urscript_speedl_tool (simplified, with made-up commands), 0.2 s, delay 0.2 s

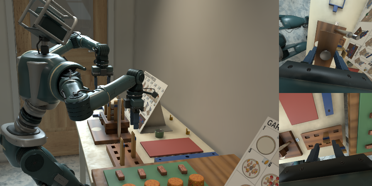R -9 478 1284, 0 100 0, 29 0 -96, 42. L -192 424 1687, 0 100 0, 96 0 28, 56. Base. Camera 658, 1 26 97, 100 -3 0

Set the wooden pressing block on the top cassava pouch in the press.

right: speedl(in_tool([0.000, 0.000, 0.000, 0.00, 0.00, 0.00]), a=5)
right: rq_move(158)
left: speedl(in_tool([-0.094, 0.083, 0.029, 0.00, 0.00, 0.00]), a=5)
left: rq_move(146)
set_base([0.000, 0.000, 0.00])
